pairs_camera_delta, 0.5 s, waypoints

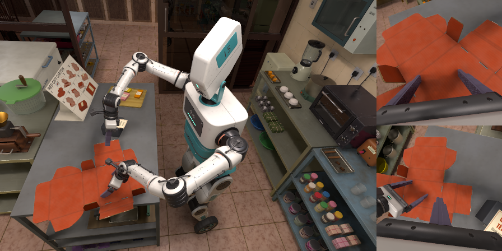R -430 96 1116, -27 83 49, -37 -56 74, 0. L -423 315 1116, -59 49 64, 18 -69 70, 119. Base. Camera 1073, 9 -69 -71

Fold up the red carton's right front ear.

R: position x=+39 y=-22 z=+110 rotation rx=+4.1 ry=-0.3 rz=+0.8 grip=+1 | L: position x=+2 y=+12 z=+13 rotation rx=-0.1 ry=+1.1 rz=-1.2 grip=+1 | base forward=+0 left=+0 turn_left=+0.0
